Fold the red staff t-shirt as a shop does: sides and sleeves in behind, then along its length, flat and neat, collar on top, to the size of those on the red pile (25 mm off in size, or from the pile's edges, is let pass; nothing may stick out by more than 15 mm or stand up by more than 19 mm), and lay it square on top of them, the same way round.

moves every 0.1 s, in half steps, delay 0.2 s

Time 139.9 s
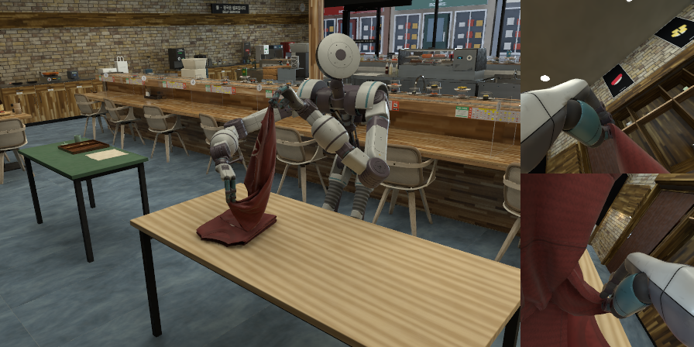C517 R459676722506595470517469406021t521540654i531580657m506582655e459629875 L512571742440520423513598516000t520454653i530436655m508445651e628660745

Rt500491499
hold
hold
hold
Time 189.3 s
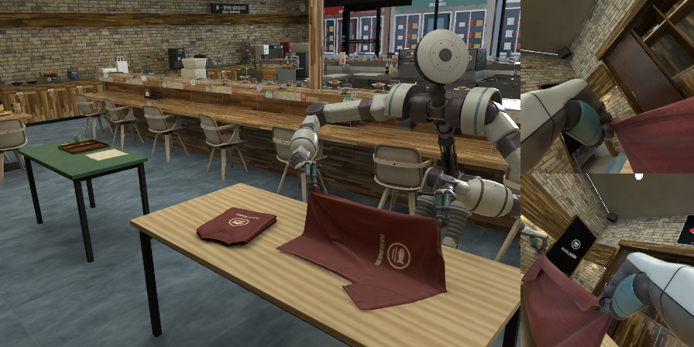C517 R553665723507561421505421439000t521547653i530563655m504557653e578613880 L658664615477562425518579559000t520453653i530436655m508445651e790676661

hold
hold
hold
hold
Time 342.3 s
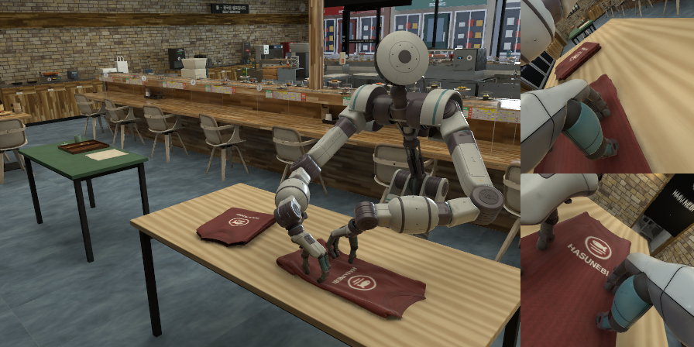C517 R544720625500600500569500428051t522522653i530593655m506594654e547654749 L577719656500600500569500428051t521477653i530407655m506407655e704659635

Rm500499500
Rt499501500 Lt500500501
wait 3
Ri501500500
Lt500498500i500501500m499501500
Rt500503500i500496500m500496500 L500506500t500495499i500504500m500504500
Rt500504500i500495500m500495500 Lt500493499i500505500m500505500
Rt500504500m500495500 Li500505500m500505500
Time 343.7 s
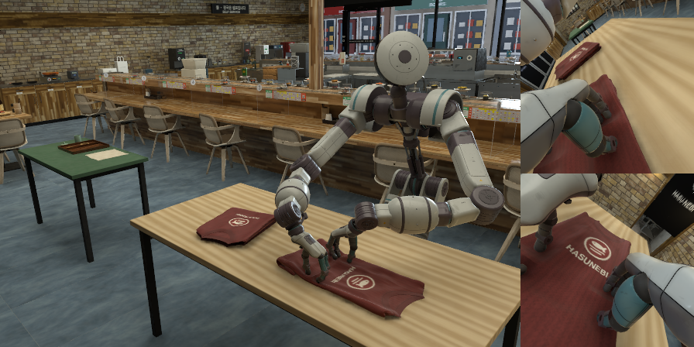C517 R544720625500600499569499428039t521527653i530586655m506586654e547654749 L577719656500600500569500428037t521471653i530413655m506414654e704659635

Rt500504500i500495500m500495500 Lt500496500i500506500m500505500
Rt500504500i500495500m500495500 Lt500496500i500506500m500505500
Rt500505500i500495500m500495500 Lt500495500i500506500m500505500
Rt500505500i500494500m500495500 Lt500495500i500506500m500505500
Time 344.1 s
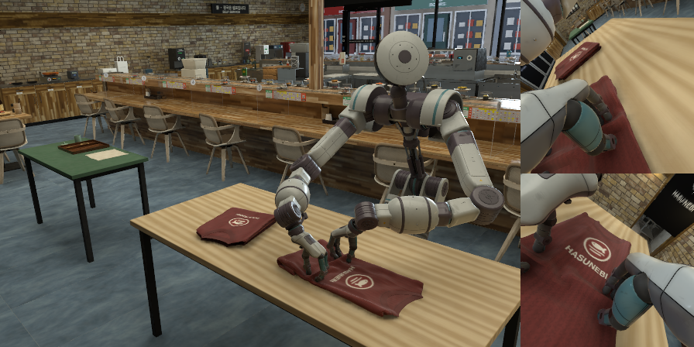C517 R544720624500600500569499428030t521530653i530581655m506580654e547654749 L577719656500600500569500428028t521467653i530419655m506420655e704659635

Rt500505500i500494500m500495500 Lt500495500i500507500m500505500
Rt500505500i500494500m500495500 Lt500495500i500507500m500505500
Rt500505500i500494500m500495500 Lt500494500i500507500m500505500
Rt500506500i500493500m500495500 Lt500494500i500508499m500505500
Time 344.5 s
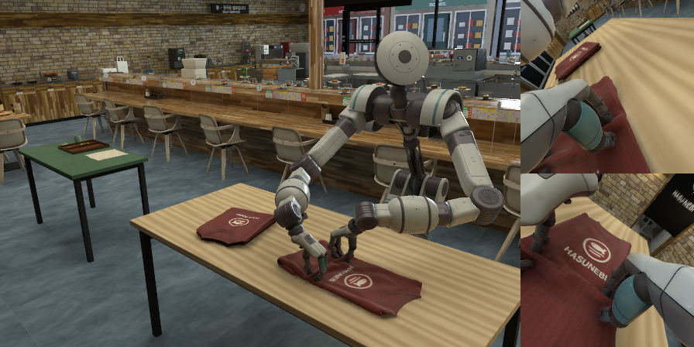C517 R544719624500600500569499428017t521536653i530574655m506574655e547654749 L577719656500600500569500428015t521462654i530427656m506427655e704659635

Rt500506500i500493500m500495500 Lt500493500i500509499m500506500
Rt500507500i500492499m500494500 Lt500492499i500508499m500506500
Rt500508499i500491498m500494499 Lt500497499i500504499m500506499
Rt500504499m500493499 Li500502499m500507499
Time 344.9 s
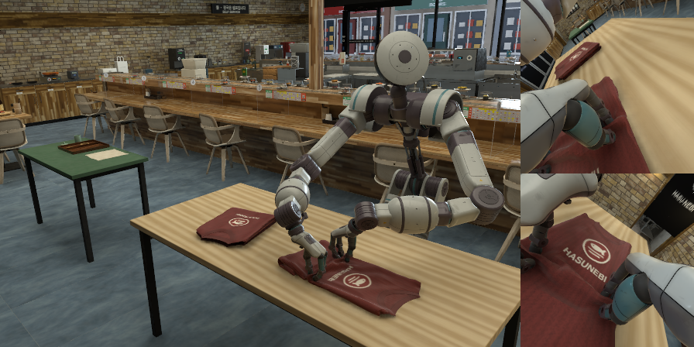C517 R544719624500600499569499428010t521539654i530568656m506570655e547654749 L577719656500600499569500428007t521459654i530432656m506432655e704659635

Rt500503499i500497499m500493499 Lt501494499i500505499m500502499
Rt501513497i499492497m500496498 Lt502479494i499514495m501505497
Rt502527491i499484493m501494495 Lt504466487i499523490m501510494
Rt504539484i498476489m501490494 Lt505458482i499528487m501514493
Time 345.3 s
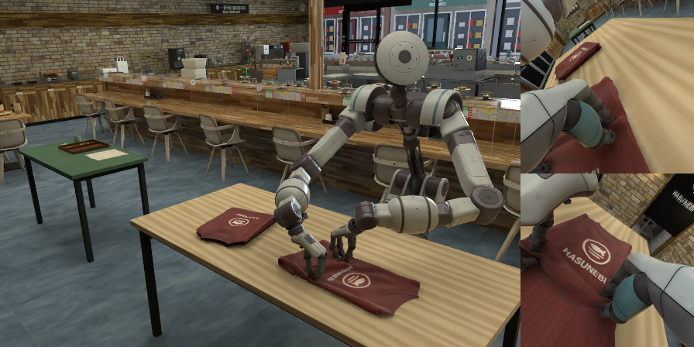C517 R544719624500600500569499428004t522540654i530565655m506564655e547654749 L577719656500600499569499428004t521459654i530434656m506434655e704659635

Rt504540483i498474488m501489494 Lm501513493
hold
Rt504539482i498473487m500488494 Li500528487m502513493
Rt504540482 Lm501514493
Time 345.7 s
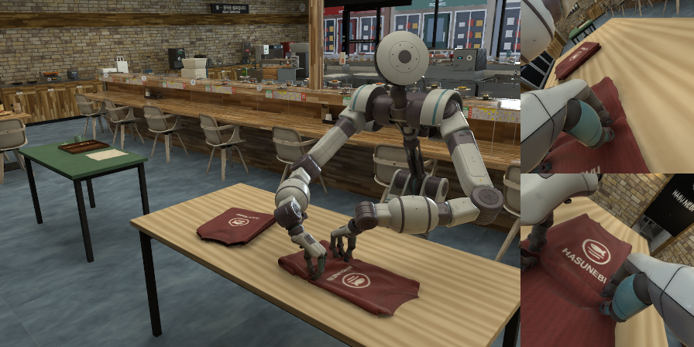C517 R544719625500600500569500428001t522543654i530565655m506565654e547654749 L577719656500600499569499428002t521457654i529434656m506435655e704659635

Rm501488494 Lt505459482
Rt505540482i499472487
Rm502488494 Li498529487
Li498529486
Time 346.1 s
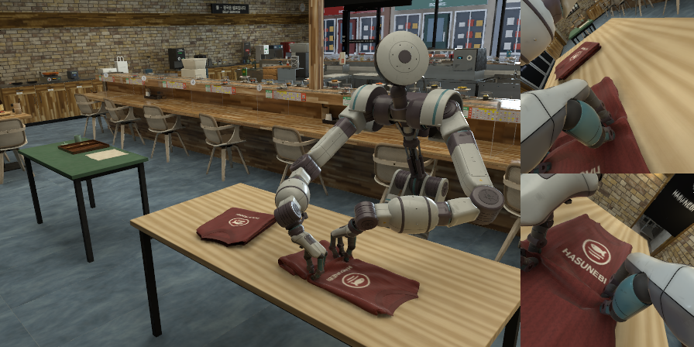C517 R544719625500600500569500428001t521543654i529565655m505564654e547654749 L577719656500600499569499428002t521457654i530434656m504435655e704659635

Rt505541482 Li498529486
Ri498472487m502488494 Lt505458481m503514493
hold
Li498529486
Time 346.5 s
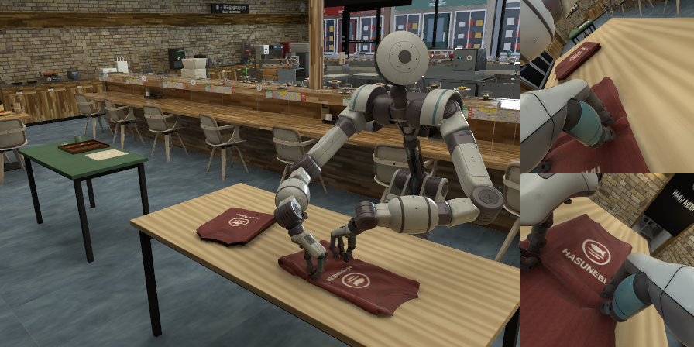C517 R544719625500600500569499428000t522543654i530564655m505564654e547654749 L577719656500600499569499428002t521457654i530435656m505435655e704659635

Rm501487494
R498504501 L502504499
R498500501 L500498500
R497492502t504543481m502488493 L500490500
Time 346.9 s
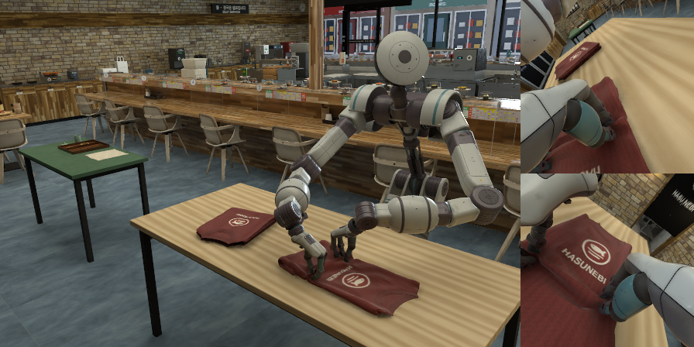C517 R544719624500600500569499428000t522542654i531563655m505563654e547654749 L577719656500600499569499428002t522457654i530435656m509435655e704659635

R495482503 L498482501
R495474503 L498476504
R496470505e484486508 L496470505
R496468505499500498500 L496470505499498498500
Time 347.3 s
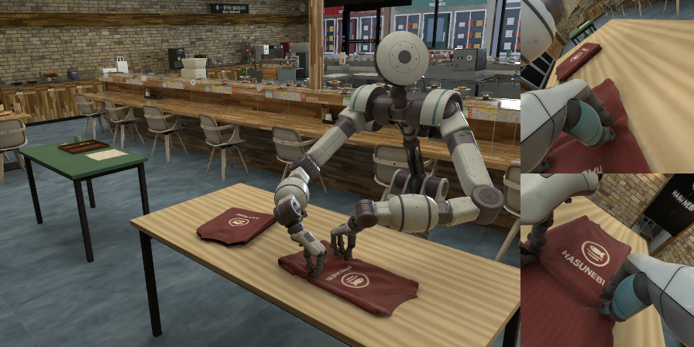C517 R543715625500600500569500428000t522542654i531563655m505562654e546653750 L576715656500600499569499428002t522457654i530435656m509435655e704658634

R493470507498500497500 L494470506498500497500
R493472507 L493470507498500497500
R491472508498500497500 L489470509498500497500
R491470508496500498500 L490472511498500497500
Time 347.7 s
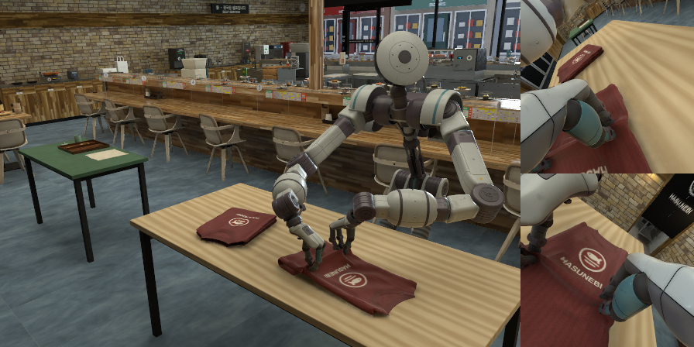C517 R542709626502600499569498428000t522542654i531563655m505562654e543651752 L575709657502600498570497428002t522457654i530435656m509435655e702656633

R490474511496500498500 L490472511e485484491
R490478511 L492476510499500498500
R493484507 L493484507
R495490503 L494490506499500498500
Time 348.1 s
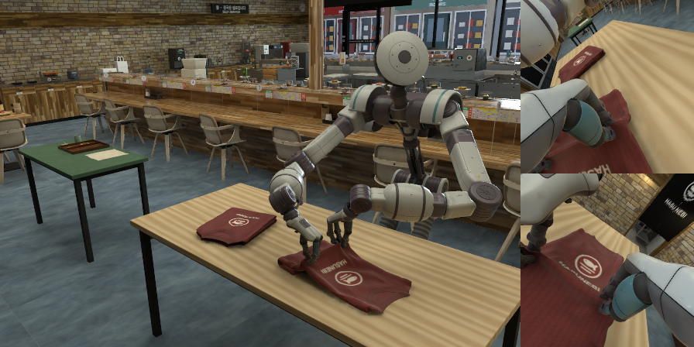C517 R540704628503600496569495428000t522542654i531563655m505562654e540650755 L573703659503600497570495428002t522457654i530435656m509435655e699653631

R498496501501500497500
hold
hold
hold
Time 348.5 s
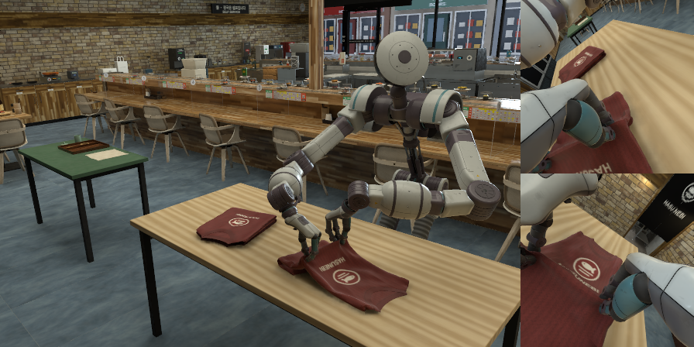C517 R540702629504600496569495428000t522542654i531563655m505562654e540650756 L573702660504600496570494428002t522457654i530435656m509435655e697653631

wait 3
R500494500 L500496500
R498490501 L500490500
R498484501497500499500 L498484501
R499480503 L499480503499500498500
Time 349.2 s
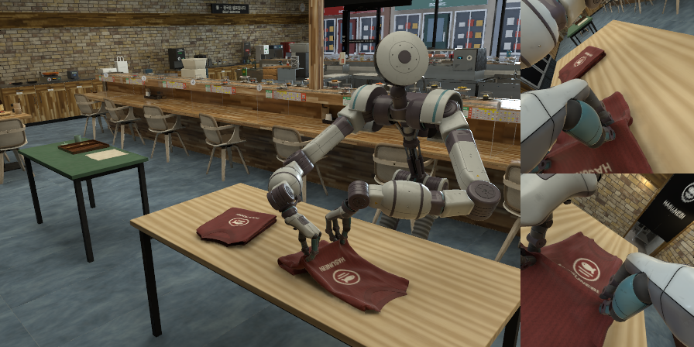C517 R540701629504600496569495428000t522542654i531563655m505562654e539649756 L573701660504600496570494428002t522457654i530435656m509435655e697652631

R498474504 L498474504
R495468503499500498500 L495468503497500499500
R495468503 L495468503496500498500
R496470505498498497500e488486508 L496470505
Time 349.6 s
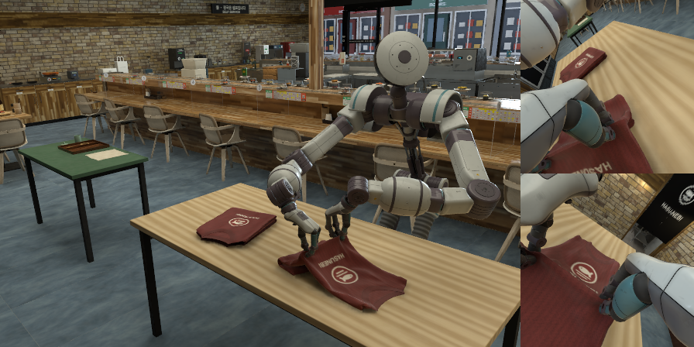C517 R539696629505600495569493428000t522542654i531563655m505562654e538648757 L572696661505600495570493428002t522457654i530435656m509435655e696650630

R494470506 L494472506498500497500
R493472507498500497500 L493472507
R491474508 L489472509498500497500
R489474512498500497500 L489474512498500497500
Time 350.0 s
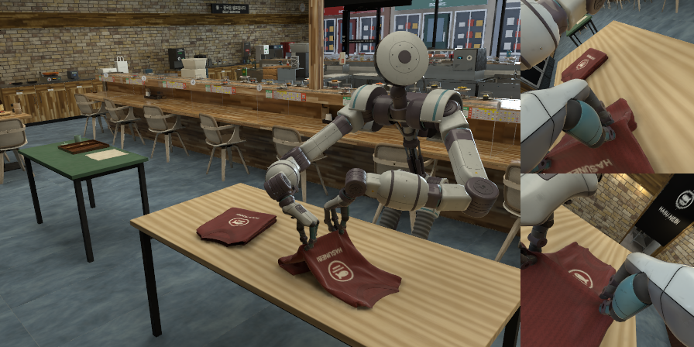C517 R538689631507600493569491428000t522542654i531563655m505562654e536646759 L571689662507600493569490429002t522457654i530435656m509435655e693648629

R487472513495500496500 L487472513496500498500
R485476514 L487476516496500498500
R485480514498500497500 L485480514498500497500
R489482512 L489484512498500497500
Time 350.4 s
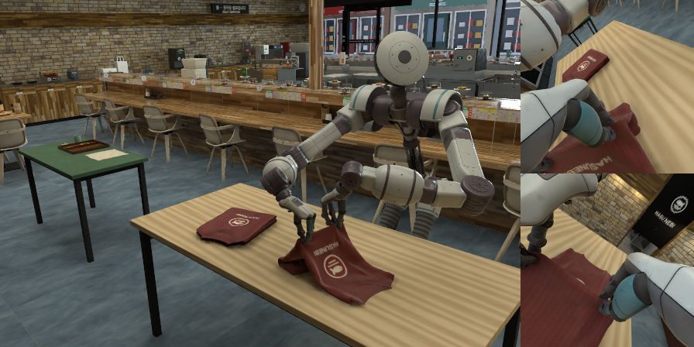C517 R535683633509599491569488429000t522542654i531563655m505562654e533645762 L568683665509599491569487429002t522457654i530435656m509435655e688646628

R492490510499500498500 L491488508
R494492506 L493492507
hold
R498498501 L498498501
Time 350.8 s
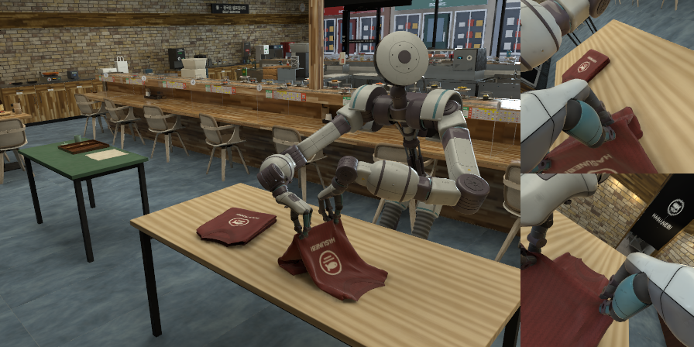C517 R533681635510599490569486429000t522542654i531563655m505562654e532645764 L566681666510599490569486429002t522457654i530435656m509435655e684645628

hold
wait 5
R496496505 L498496504499500498500
R492494510499500498500 L495494510
R488490515 L488490518
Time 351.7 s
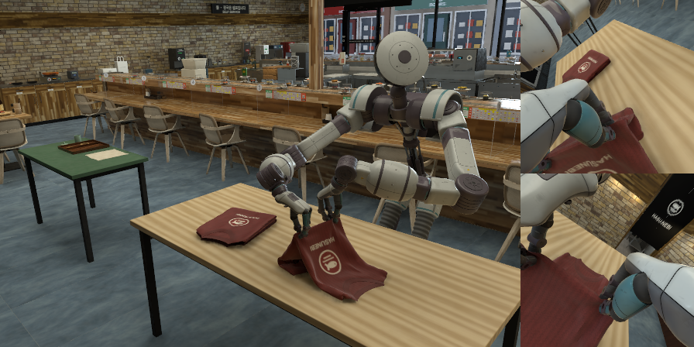C517 R533681635510599490569486429000t522542654i531563655m505562654e532645764 L566681667510599490569486429002t522457654i530435656m509435655e684645628

R487490520497500499500 L484488523497500499500
R482488524497500499500 L480486525
R480488528498500497500 L480488528498500497500
R478488529 L479490530498500497500e464490504
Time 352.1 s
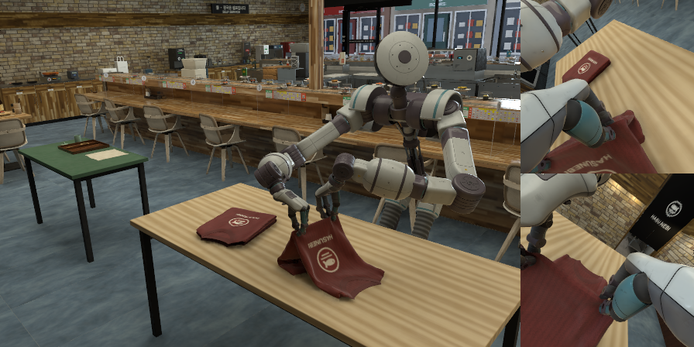C517 R531679639510599489569485429000t522543654i531563655m505562654e530645768 L564679670511599489569485429002t522457654i530435656m509435655e679644629

R479492530498500497500 L477492531
R479494530 L477492531497500499500
R477494531499500498500e488496529 L477494531498500497500
R478494529498500497500e489494527 L477496531
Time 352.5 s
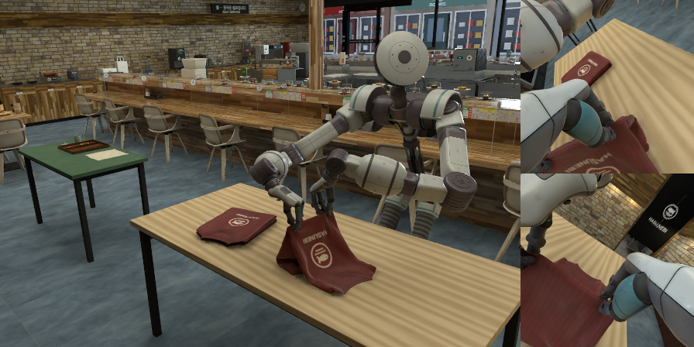C517 R526677645512598487568482429000t522543654i531563655m505562654e528646774 L559677676512598488569483430002t522457654i530435656m509435655e672643631

R476496530 L477498531497500499500
R481500526499500498500 L480498528497500499500
R484498523499500498500 L482496524
R486500519 L486498519499500498500
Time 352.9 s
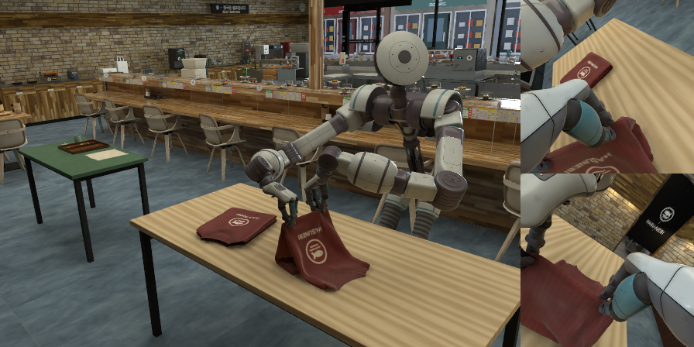C517 R522676651514598486568480429000t522543654i531563655m505562654e526645780 L554676683514598486568480430002t522457654i530435656m509435655e664642633

R490500514499498498500 L490500514
hold
R498500501500500500500
hold
